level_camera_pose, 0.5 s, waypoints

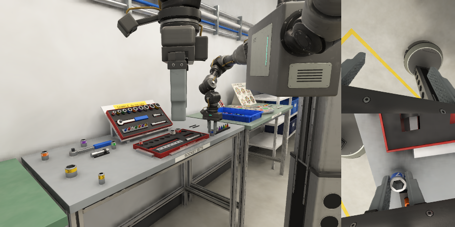R 250 346 1224, 0 100 0, -79 0 62, 25. L 16 54 352, 0 100 0, 9 0 100, 110. Base. Camera 1255, 0 18 98, 100 2 0
R563586556500600500421500562025 L504513338500600500509500600110 B500500500

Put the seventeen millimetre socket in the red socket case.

R560573555500600500421500562014
